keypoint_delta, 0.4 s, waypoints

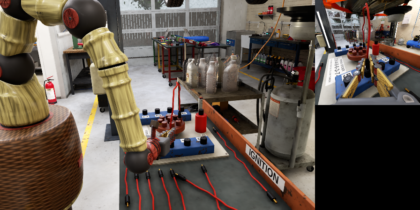R 32 433 858, 37 17 91, 93 -2 -37, 14. Base. Camera 548, -1 34 94, 100 4 0

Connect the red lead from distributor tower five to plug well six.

R498506503513508493487508503 B500500500
